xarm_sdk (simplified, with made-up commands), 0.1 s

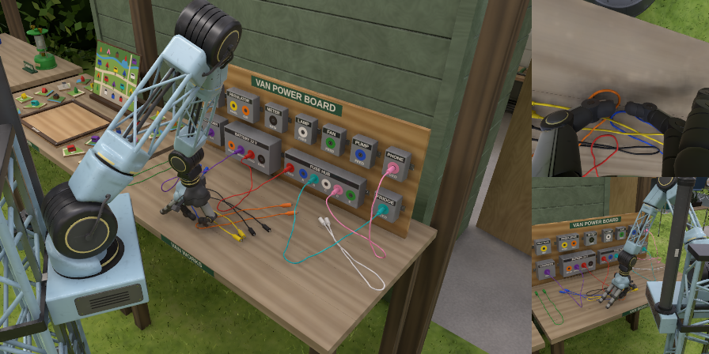R 376 341 13, 7 11 -99, -64 76 4, 13, tips 0 -19 158, 30 123 158, 0 17 160, -30 123 159. Base. Camera 178 -888 985, 29 79 -54, 94 -34 1
arm.set_servo_cartesian([375.7, 341.0, 13.3, 177.7, 7.5, -140.2])
arm.set_gripper_position(75)
arm.move_thumb(0.0, -19.5, 157.8)
arm.move_index(30.3, 123.3, 158.3)
arm.move_middle(0.0, 17.2, 160.1)
arm.move_ring(-30.3, 123.1, 158.5)
base.move(0.0, 0.0, 0.0)

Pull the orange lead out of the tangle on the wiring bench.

arm.set_servo_cartesian([376.3, 340.3, 4.1, 177.7, 7.6, -140.2])
arm.set_gripper_position(72)
arm.move_thumb(0.0, -19.2, 157.5)
arm.move_index(30.3, 125.0, 157.1)
arm.move_middle(0.0, 17.0, 159.5)
arm.move_ring(-30.3, 125.0, 157.1)
base.move(-0.1, 0.0, 0.0)
